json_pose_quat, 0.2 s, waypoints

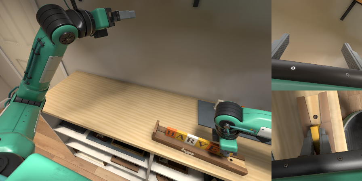R 464 -237 73, -3 -36 -93, -100 6 1, 11. L 577 259 494, 93 -35 -7, -31 -89 32, 110. Base. Camera 133 30 591, 70 27 -66, 35 -94 0
{"right": {"position": [0.464, -0.237, 0.073], "rotation": [0.138, 0.675, -0.714, 0.125], "gripper": 0.011}, "left": {"position": [0.577, 0.259, 0.494], "rotation": [0.229, 0.732, -0.011, 0.642], "gripper": 0.110}, "base": [0.000, 0.000, 0.000]}

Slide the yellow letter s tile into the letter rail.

{"right": {"position": [0.465, -0.237, 0.072], "rotation": [0.134, 0.676, -0.715, 0.121], "gripper": 0.027}}
